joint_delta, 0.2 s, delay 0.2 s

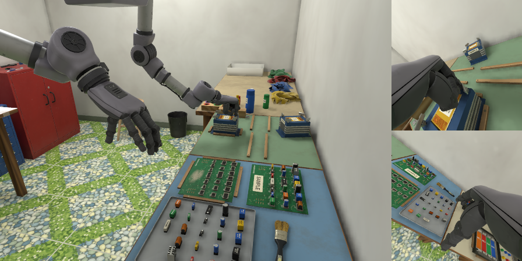R joints -66 54 136 -17 -39 66, 219 -350 1068, 0 0 -100, 100 0 0, 96, tips 15 -12 123, 26 105 124, 5 106 125, -16 106 122, -40 102 103. L joints -20 9 72 -78 -28 112, 361 386 872, 30 17 -94, -71 -61 -34, 0, tips 21 -44 80, 20 -45 124, 5 -44 75, -11 -40 66, -27 -37 60. Torso joints 686. Base. Camera 498 -809 1316, -25 88 -40, 96 27 -2

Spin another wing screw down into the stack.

R496508499493501513500t500500500 L509468500481489487500t500500500i501493502m500500500r500501500l500500500 B500500500
